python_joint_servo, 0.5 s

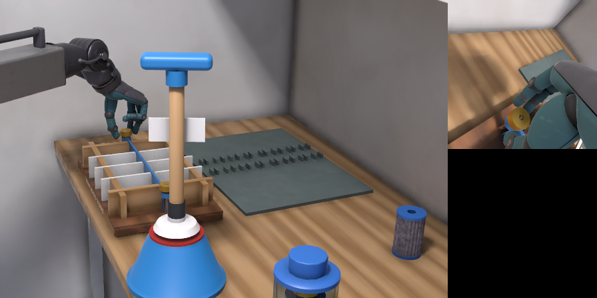R joints -38 89 157 -5 -52 10, 638 465 88, -1 1 -100, 87 50 0, 33, tips 15 23 122, 24 71 123, 6 72 123, -8 31 78, -18 32 70. Torso joints 622. Base. Camera 329 -1124 683, 30 88 -37, 95 -32 2
arm.servo_j([-0.663, 1.550, 0.157, -0.092, -0.910, 0.182])
arm.gripper.move(0.033)
arm.move_thumb(0.015, 0.023, 0.122)
arm.move_index(0.024, 0.071, 0.123)
arm.move_middle(0.006, 0.072, 0.123)
arm.move_ring(-0.008, 0.031, 0.078)
arm.move_little(-0.018, 0.032, 0.070)
torso.move(0.622)
base.move(0.000, 0.000, 0.000)

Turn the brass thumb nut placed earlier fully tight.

arm.servo_j([-0.677, 1.550, 0.157, -0.157, -0.914, 0.279])
arm.gripper.move(0.034)
arm.move_thumb(0.014, 0.023, 0.122)
arm.move_index(0.024, 0.072, 0.123)
arm.move_little(-0.018, 0.033, 0.071)
